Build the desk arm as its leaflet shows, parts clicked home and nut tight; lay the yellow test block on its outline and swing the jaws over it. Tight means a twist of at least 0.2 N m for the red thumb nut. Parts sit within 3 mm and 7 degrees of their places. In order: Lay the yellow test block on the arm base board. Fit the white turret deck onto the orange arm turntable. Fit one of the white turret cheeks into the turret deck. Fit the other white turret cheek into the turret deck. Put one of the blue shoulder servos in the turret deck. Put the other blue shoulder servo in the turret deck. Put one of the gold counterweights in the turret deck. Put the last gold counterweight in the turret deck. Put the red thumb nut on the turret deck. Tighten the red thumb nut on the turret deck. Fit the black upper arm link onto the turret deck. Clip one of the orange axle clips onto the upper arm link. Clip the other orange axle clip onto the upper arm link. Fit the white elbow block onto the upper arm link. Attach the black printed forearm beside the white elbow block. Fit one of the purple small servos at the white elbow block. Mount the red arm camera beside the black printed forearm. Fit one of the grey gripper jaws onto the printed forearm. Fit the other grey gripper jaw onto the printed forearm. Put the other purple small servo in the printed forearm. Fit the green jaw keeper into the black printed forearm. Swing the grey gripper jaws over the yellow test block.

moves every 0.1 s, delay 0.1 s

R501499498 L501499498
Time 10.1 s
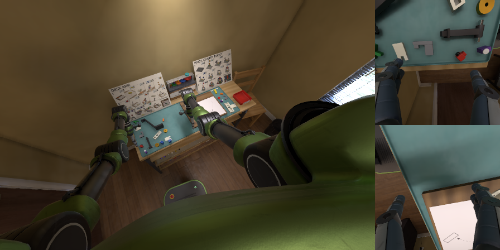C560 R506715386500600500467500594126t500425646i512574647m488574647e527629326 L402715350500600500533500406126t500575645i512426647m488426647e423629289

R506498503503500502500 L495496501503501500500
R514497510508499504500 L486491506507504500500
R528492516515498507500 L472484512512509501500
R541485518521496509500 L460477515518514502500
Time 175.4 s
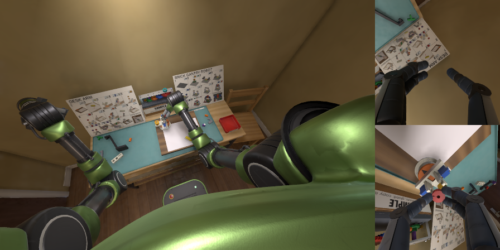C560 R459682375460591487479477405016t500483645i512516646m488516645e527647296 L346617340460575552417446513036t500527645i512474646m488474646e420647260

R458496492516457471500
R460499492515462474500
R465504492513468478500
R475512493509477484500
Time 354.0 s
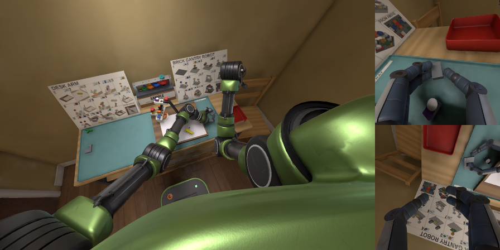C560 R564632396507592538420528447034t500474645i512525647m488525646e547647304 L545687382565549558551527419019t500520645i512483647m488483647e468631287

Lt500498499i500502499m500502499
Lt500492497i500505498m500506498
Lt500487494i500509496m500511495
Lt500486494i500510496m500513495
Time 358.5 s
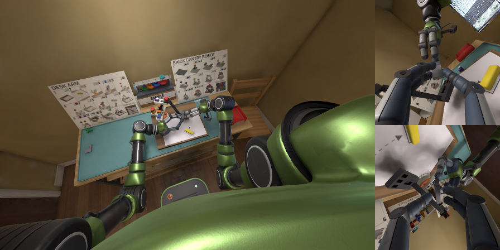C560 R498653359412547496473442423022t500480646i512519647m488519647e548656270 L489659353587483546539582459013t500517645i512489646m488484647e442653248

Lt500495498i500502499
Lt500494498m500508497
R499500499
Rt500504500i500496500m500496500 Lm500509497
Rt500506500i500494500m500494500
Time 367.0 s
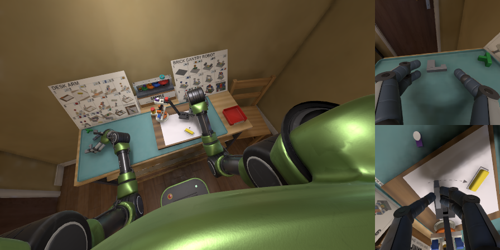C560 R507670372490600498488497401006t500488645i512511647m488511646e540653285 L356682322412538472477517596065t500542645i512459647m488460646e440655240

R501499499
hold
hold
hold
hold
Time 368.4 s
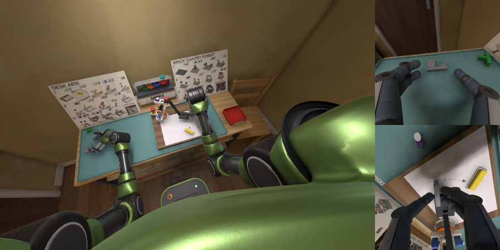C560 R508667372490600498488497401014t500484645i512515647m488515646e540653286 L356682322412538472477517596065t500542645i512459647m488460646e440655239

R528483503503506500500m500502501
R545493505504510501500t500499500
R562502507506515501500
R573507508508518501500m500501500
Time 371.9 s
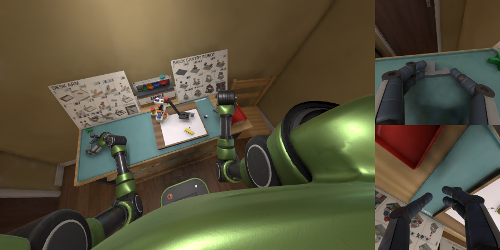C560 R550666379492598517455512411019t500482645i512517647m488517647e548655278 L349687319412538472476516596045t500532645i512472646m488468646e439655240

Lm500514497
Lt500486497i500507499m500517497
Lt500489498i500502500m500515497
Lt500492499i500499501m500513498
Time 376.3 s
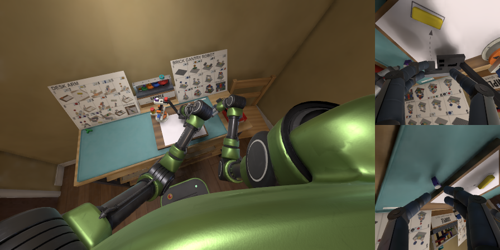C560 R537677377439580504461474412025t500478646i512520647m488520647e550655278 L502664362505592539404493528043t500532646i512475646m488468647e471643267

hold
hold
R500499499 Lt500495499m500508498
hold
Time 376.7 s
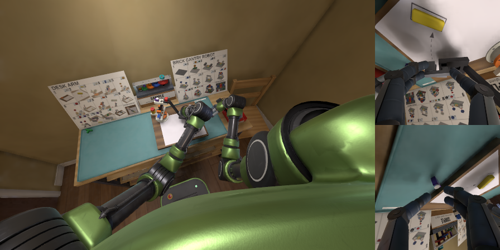C560 R537677377439580504461474412025t500478646i512520647m488520647e551655278 L503666362505592539404493529043t500532646i512475646m488468647e471643267

Lm500509498
L500501499500500501500i500501500
L501503498499500503500
L502504498t500494499
L501505498
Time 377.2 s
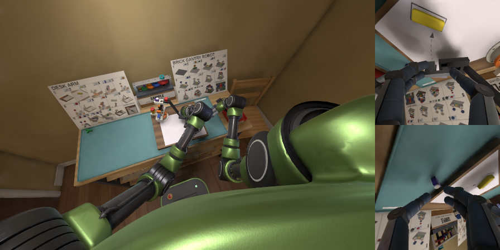C560 R537677377439580504461474412025t500478646i512520647m488520647e551655278 L503666362504592538404493529043t500532646i512475646m488468647e471643267

L500505499t500495499m500508499
L499506499
L499506499i500499500m500507499
L499506498
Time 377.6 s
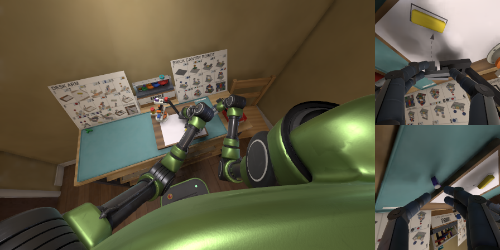C560 R537677377439580504461474412025t500478646i512520647m488520647e550655278 L504668362503593538405491529043t500532645i512476646m488468647e471642267

L499506498t500496500
L500506499m500508499
L499499499t500495499i500501499m500509498
hold
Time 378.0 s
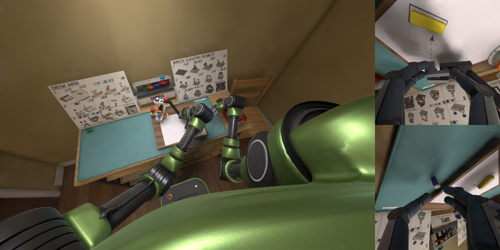C560 R537677377439580504461474412025t500478646i512520647m488520647e550655278 L503670362503592538405491529043t500532646i512475646m488468647e471643267

L499499499
hold
hold
hold
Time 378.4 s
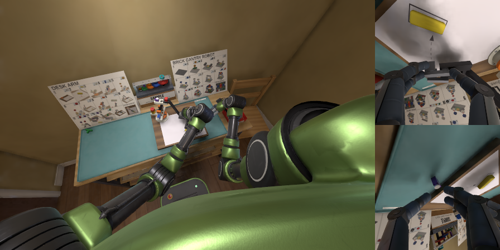C560 R537677377439580504461474412025t500478646i512520647m488520647e550655278 L503670362503593538405491529042t500532645i512476645m488468647e471643267

R500498498 Lm500508499
R504491499 Lt500498500m500504500
R507486499 Lt500501500m500499500
R503492499 Lt500502500i500498500m500499500
R497504498 L500498498t500503500i500497500m500498500
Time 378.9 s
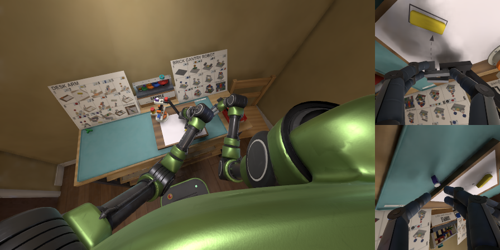C560 R539674377439579504461474412025t500478646i512520647m488520647e551655279 L503670362503593538405491529044t500533645i512476645m488467647e471643267

R494509498 L500491496t500504500i500495500m500497500
L498482493t500506500i500490501m500495500
R497503499 L493474490501499499500t500504500i500490501m500497500
L483471487502497499500t500502500
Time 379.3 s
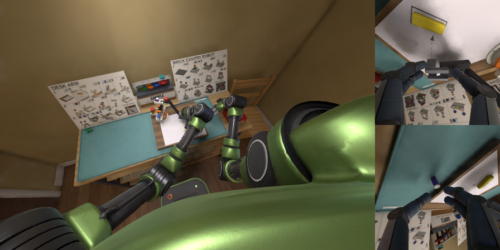C560 R537677377439580504461474412025t500478646i512520647m488520647e550655278 L503666360503592538405491529056t500538645i512467646m488463647e471643267

L463473484502494499500
L442476482503490498500i500498500
L425478479504487497500
L415478478506484497500
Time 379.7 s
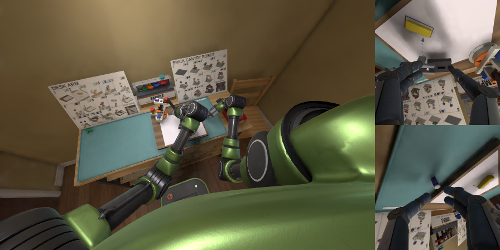C560 R537677377439579504461474412025t500478646i512520647m488520647e550655278 L489658356502591541402493520058t500539645i512463646m488463647e465646263

L410478477507482497500
L408478476508480498500
L408478476508479498500
L408478476508478498500
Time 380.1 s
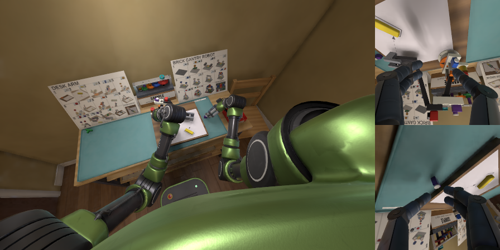C560 R537677377439579504461474412025t500478646i512520647m488520647e551655278 L461651349496588548400495500058t500539645i512463646m488463647e455651256

L408478476509477498500
L407478476509476499500
L407478476510476500500
L408478476510475500500
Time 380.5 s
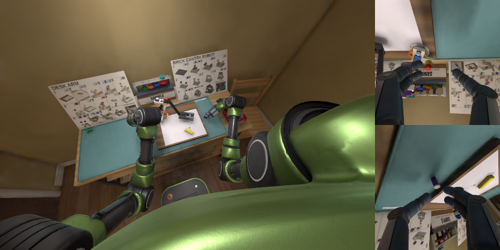C560 R538677377439579504461474412025t500478646i512520647m488520647e551655278 L433644343486583554403499476058t500539645i512463646m488463647e448653251

L408478476510475501500
L408478477510475502500
L408478477510476503500
L408478477510476503500
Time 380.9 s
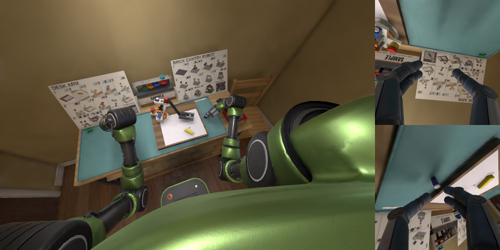C560 R538677377439579504461474412025t500478646i512520647m488520647e551655278 L405638336472577557412502453058t500539645i512463646m488463647e442653250

L408478477509477503500
L408478477509477504500
L408478477508478504500
L408478477507479505500
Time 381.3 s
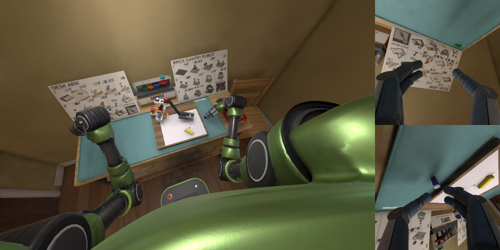C560 R538677377439579504461474412025t500478646i512520647m488520647e551655278 L380632330458572556424505436058t500539645i512463646m488463647e437652252

L408477478507481504500
L411478479506483504500
L424481481505487504500
L440485485503490503500
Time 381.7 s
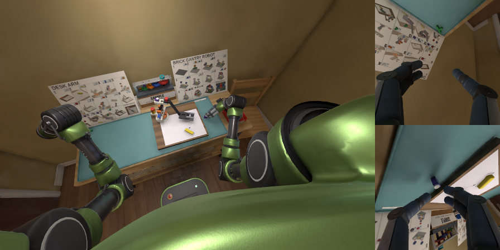C560 R538677377439580504461474412025t500478646i512520647m488520647e551655278 L352625324445566551437508423058t500539645i512463646m488463647e427649257

L462490490
hold
L492497497501498501500
hold
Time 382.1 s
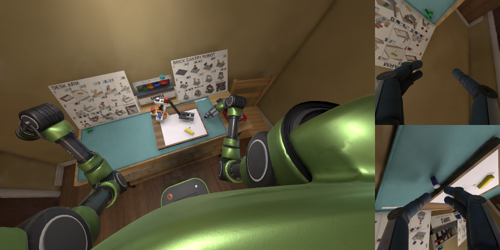C560 R538677377440580504461474412025t500478646i512520647m488520647e551655278 L340622321441564548442508419058t500539645i512463646m488463647e420647260

L500499499
hold
R500500499i500499500
R498504499t500505499i500496499m500497499
R495509499t500502500i500498500m500498500
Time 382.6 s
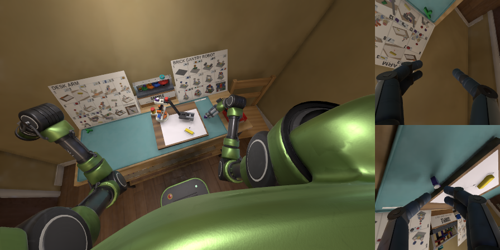C560 R538677377440580504461474412025t500479645i512520647m488520647e551655278 L340622321440564548443508418058t500539645i512463646m488463647e420647260

R492514499500499501500t500505498i500496499m500496499
R490517499t500499500i500501500m500500501
R490517499i500501500
R492514499t500498501
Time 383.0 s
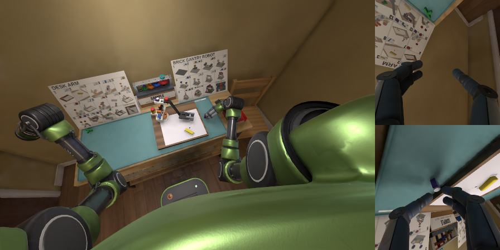C560 R536680377439579503461474412018t500482644i512517646m488517646e551655277 L340622321440564548443508418058t500539645i512463646m488463647e420647260

R495509499
R497505498
hold
hold
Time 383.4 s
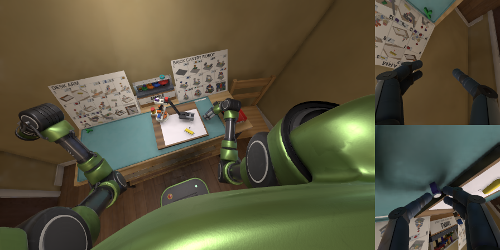C560 R533684377439579503462474411021t500480645i512518646m488519647e550655275 L340622321440564548443508418058t500539645i512463646m488463647e420647260

hold
Rt500504500i500497500m500495499
Ri500496500m500494499
Rt500505500i500496500
Rt500505500i500496500m500495500
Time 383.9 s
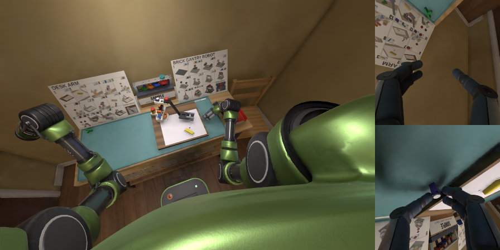C560 R533684376439579503462474411015t500484645i512516646m488515646e550655275 L340622321440564548443508418058t500539645i512463646m488463647e420647260

Rt500505500i500496500m500496500
Rt500505500i500496500m500496500
Rt500505500i500495500m500495500
Rt500499500i500501500
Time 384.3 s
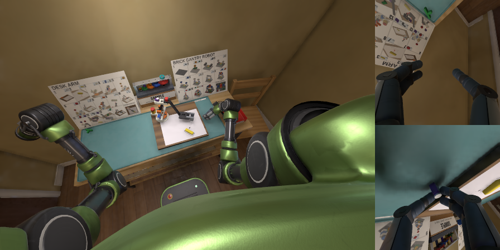C560 R533684376439579503462474411006t500488646i512513647m488510646e550655275 L340622321440564548443508418058t500539645i512463646m488463647e420647260

Ri500500499m500495500
Rt500505498i500496498m500499499
Rt500512496i500491497m500495497
Rt500517493i500487495m500492495
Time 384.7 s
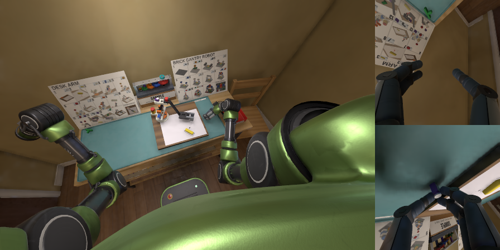C560 R533684376439579503462474411004t500488646i512513646m488506646e550655275 L340622321440564548443508418058t500539645i512463646m488463647e420647260

Rt500515493i500484494m500491496
Rt500512494i500483493m500494497
hold
R501498500i500482493 L500501500
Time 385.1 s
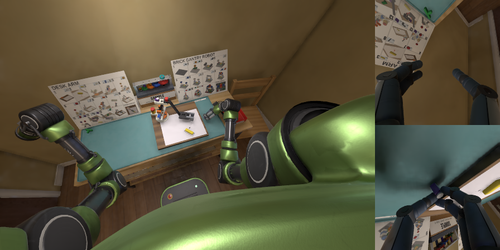C560 R533684376439579503462474411000t500493644i512514647m488501643e550655275 L340622321440564548443508418058t500539645i512463646m488463647e420647260

R501491500m500496498 L501511504501498499500
R500481500 L501524510503496496500t500497500i500502500m500503499
R497469499 L502544519507491493500t500496500i500503500m500504499
R493459498498500500500 L503561526510485489500t500497500m500503500
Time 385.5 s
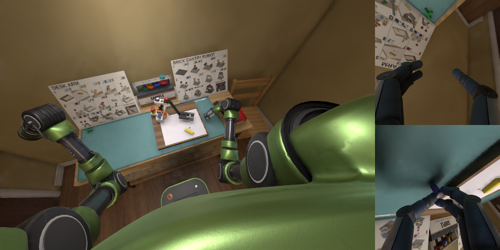C560 R533681377439579503461474411000t500493644i512513647m488501643e550655277 L340626323440564548445511417056t500537645i512464646m488464647e421647259

R486445497496500501500 L504574531511478488500t500495500i500505500m500505500
R476434496493500502500 L504580534511474487500t500495500m500505500
R459435494492500502500 L504582536509471489500t500495500i500505500m500505500
R441444492491500502500 L504581535506471491500t500499500i500500501m500501500
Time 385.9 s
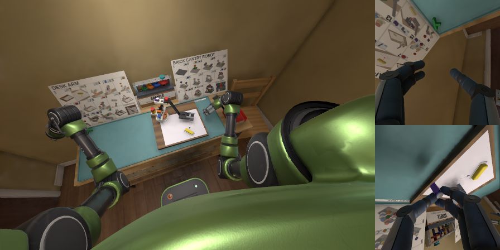C560 R528665376438579501461470413000t500493644i512513647m488501643e550654285 L340649333438567542467526409046t500532645i512468646m488469646e422647262

R426461490490501502500 L501573531503475494500t500495499i500504500m500504500
R419478488491502502500 L498562525502480496500t500498500i500503500m500501500
R427501488492502502500 L492547518501488498500t500495499i500505499m500504499
R442520490494502501500 L489534512t500501500i500501500m500500501
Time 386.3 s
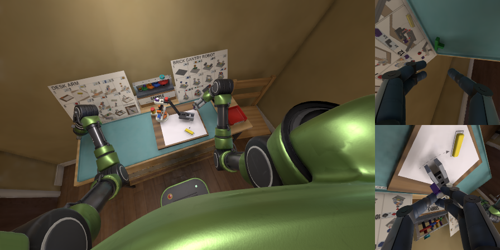C560 R507653373437577494461461417000t500493644i512513647m488501643e544652291 L340671342433569527493531405039t500528645i512472647m488472646e420642270

R464531493 L491520506m500499500
R482532496 L495510502t500502501
R493523498t500511495i500481492
R499513499 L500500500500500500500
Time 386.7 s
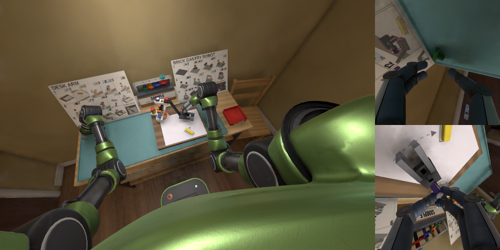C560 R495662371436577491460457419000t500493644i512513647m488501643e543653288 L338678344433570525497531405040t500529645i512472647m488472646e419641272

hold
hold
hold
hold
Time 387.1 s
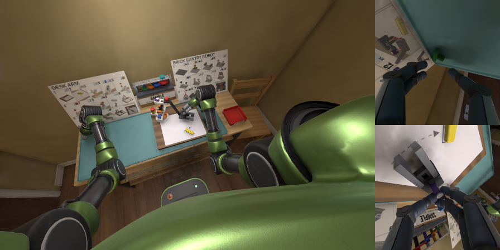C560 R495664371436577491460457419000t500493644i512513647m488501643e543653287 L337678345433570525497531405040t500529646i512472647m488472646e419640272

hold
hold
L501499499
hold
L502499499
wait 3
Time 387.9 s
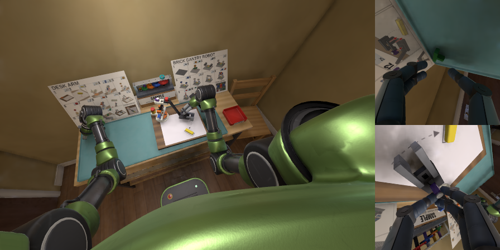C560 R495664371436577491460457419000t500493644i512513647m488501643e543653287 L338678345433570525497531405040t500529646i512472647m488472646e419640272

hold
R500500499499501500500t500510496i500481491 L500499499
R500502500498503499500
R499504500498503499500
R500505500
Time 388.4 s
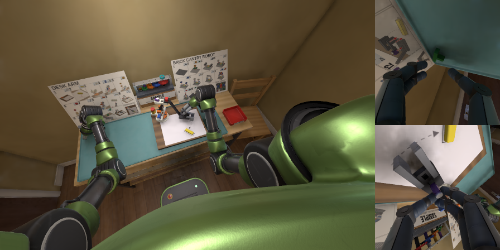C560 R495664371437577492458457420000t500492645i512513647m488501643e543653287 L338678345433570525497531405040t500529646i512472647m488472646e419640272

R500506500499501500500
R500506499
R500506499
R501506499
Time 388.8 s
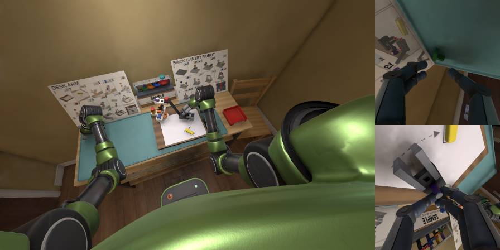C560 R494666372437577491457456421000t500492645i512513647m488501643e543653287 L338678345433570525497531405040t500529646i512472647m488472646e419640272

R501506499
R501507499
R500506499
hold
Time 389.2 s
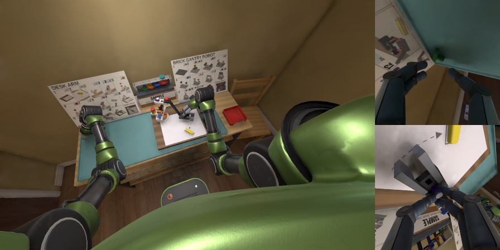C560 R494668372437577491457456421000t500492645i512513647m488501643e543653286 L338678345433570525497531405040t500529646i512472647m488472646e419640272

hold
R501499499
hold
hold
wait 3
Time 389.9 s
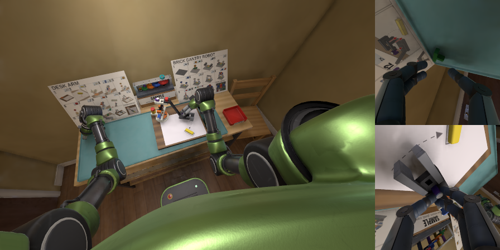C560 R494668372437577491457456421000t500492645i512513647m488501643e543653286 L338678345433570525497531405040t500529646i512472647m488472646e419640272

Rt500505498i500490496m500498499 L506491496
Rt500501500i500499500m500499500 L509486494
Rt500498500i500501500m500502500 L505492496
R502498499t500497500i500502500m500503500 L497503500
R506492500t500496500i500503499m500504500 L494508502
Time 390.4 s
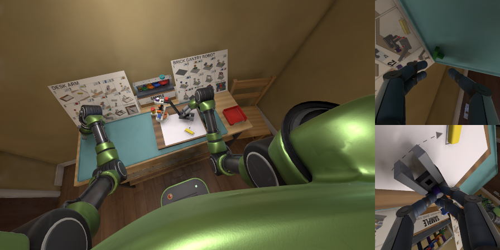C560 R494668372437577491457456421000t500491645i512515648m488502643e543653286 L339676344433570525497531405040t500529646i512472647m488472646e420641271

R511485502t500492500i500506499m500509501
R518477504500501500500t500492500m500511502 L498503501
R526474505501503500500t500495500i500501500m500510502
R543480505502508499500i500497500m500507502
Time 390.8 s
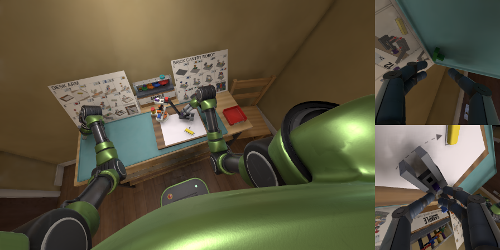C560 R497665372437577492457456421013t500484645i512520647m488509644e543653287 L338678344433570525497531405040t500529646i512472647m488472646e419641272

R562489504503514498500
R579499504503521497500
R589505503504527496500
R593508504505529496500
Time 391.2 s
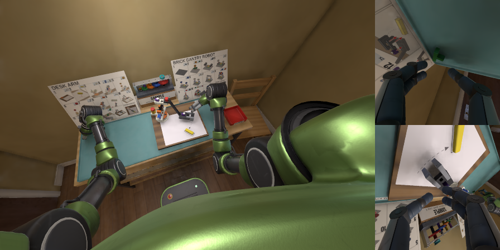C560 R516661374438578504444459428017t500482645i512517647m488516646e548654284 L338678344433570525497531405040t500529646i512472647m488472646e419640272

R592509503504528495500
R579508503504523496500
R562507502502517496500
R539505501
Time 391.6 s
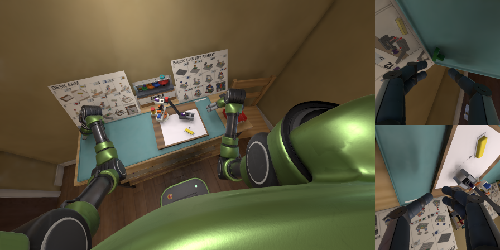C560 R543663377444580524425464444017t500482645i512517646m488516646e551655278 L337678345433570525497531405040t500529646i512472647m488472646e419640272

R520502500501505498500
hold
hold
R501499499
